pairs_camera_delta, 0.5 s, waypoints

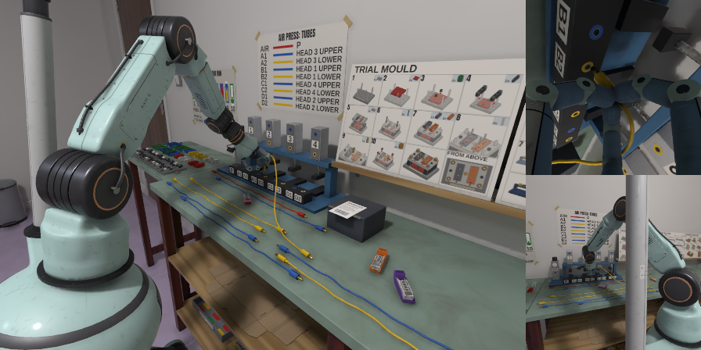R 7 -40 1134, 62 60 51, 66 -75 7, 1, tips 0 -7 129, 9 3 132, -9 3 132. Base. Camera 438, -2 -94 -34

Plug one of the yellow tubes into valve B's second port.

position x=+3 y=+5 z=-1 rotation rx=-0.1 ry=+0.5 rz=-1.4 grip=-1 thumb thumb_x=+0 thumb_y=+5 thumb_z=-3 index index_x=-13 index_y=-5 index_z=-10 middle middle_x=+13 middle_y=-6 middle_z=-10 | base forward=+0 left=+0 turn_left=+0.0
